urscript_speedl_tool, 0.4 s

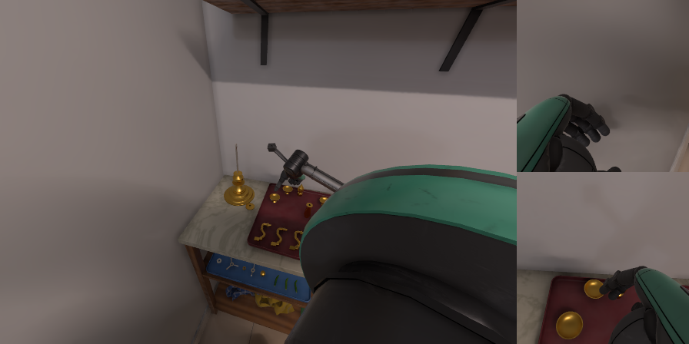R 111 457 570, -31 93 18, 62 6 78, 82, tips 15 -2 124, 23 95 126, 6 96 125, -10 40 66, -21 39 59. L -346 615 -73, -1 100 -5, 68 -3 -73, 39, tips 15 -20 124, 21 -74 125, 4 -74 126, -12 -75 122, -28 -76 109. Base. Head -46 34. Camera 602, 1 57 82, 100 -2 0

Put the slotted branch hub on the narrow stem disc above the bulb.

speedl(in_tool([-0.194, 0.112, -0.028, -0.14, 0.01, 0.26]), a=5) # right
rq_move(38) # right
set_thumb([0.000, 0.000, 0.000]) # right
set_index([0.000, 0.000, 0.000]) # right
set_middle([0.000, 0.000, 0.000]) # right
set_ring([0.000, 0.000, 0.000]) # right
set_little([0.000, 0.000, 0.000]) # right
speedl(in_tool([0.000, 0.000, 0.000, 0.00, 0.00, 0.00]), a=5) # left
rq_move(152) # left
set_thumb([0.000, 0.000, 0.000]) # left
set_index([0.000, 0.000, 0.000]) # left
set_middle([0.000, 0.000, 0.000]) # left
set_ring([0.000, 0.000, 0.000]) # left
set_little([0.000, 0.000, 0.000]) # left
set_base([0.000, 0.000, 0.000])
set_head([0.00, 0.00])
